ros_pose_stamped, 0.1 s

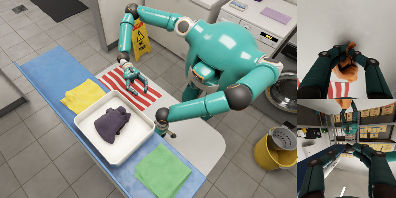R 464 -167 1036, 34 93 -9, -94 35 0, 32, tips 0 -25 145, 12 24 147, -12 25 147. L 516 31 865, 1 0 -100, 100 6 1, 0, tips 0 12 146, 12 -5 148, -12 -4 146. Base. Camera 845 239 1809, -41 -37 -83, -70 72 2
right_pose: {position: {x: 0.4640, y: -0.1671, z: 1.0359}, orientation: {x: -0.422, y: 0.607, z: 0.386, w: 0.552}}
right_gripper: {position: 0.0324}
right_thumb: {thumb_x: 0.0000, thumb_y: -0.0249, thumb_z: 0.1453}
right_index: {index_x: 0.0115, index_y: 0.0245, index_z: 0.1471}
right_middle: {middle_x: -0.0115, middle_y: 0.0247, middle_z: 0.1470}
left_pose: {position: {x: 0.5158, y: 0.0307, z: 0.8651}, orientation: {x: 0.685, y: 0.728, z: 0.003, w: 0.001}}
left_gripper: {position: 0.0000}
left_thumb: {thumb_x: 0.0000, thumb_y: 0.0122, thumb_z: 0.1459}
left_index: {index_x: 0.0115, index_y: -0.0047, index_z: 0.1477}
left_middle: {middle_x: -0.0115, middle_y: -0.0045, middle_z: 0.1465}
base: {forward: 0.0000, left: 0.0000, turn_left: 0.000}

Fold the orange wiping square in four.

right_pose: {position: {x: 0.4652, y: -0.1621, z: 1.0355}, orientation: {x: -0.422, y: 0.607, z: 0.386, w: 0.552}}
right_gripper: {position: 0.0320}
right_thumb: {thumb_x: 0.0000, thumb_y: -0.0246, thumb_z: 0.1460}
right_index: {index_x: 0.0115, index_y: 0.0244, index_z: 0.1471}
right_middle: {middle_x: -0.0115, middle_y: 0.0251, middle_z: 0.1470}
left_pose: {position: {x: 0.5155, y: 0.0307, z: 0.8835}, orientation: {x: 0.685, y: 0.728, z: 0.002, w: 0.000}}
left_thumb: {thumb_x: 0.0000, thumb_y: -0.0208, thumb_z: 0.1254}
left_index: {index_x: 0.0115, index_y: 0.0234, index_z: 0.1308}
left_middle: {middle_x: -0.0115, middle_y: 0.0196, middle_z: 0.1322}
base: {forward: 0.0002, left: -0.0001, turn_left: 0.000}
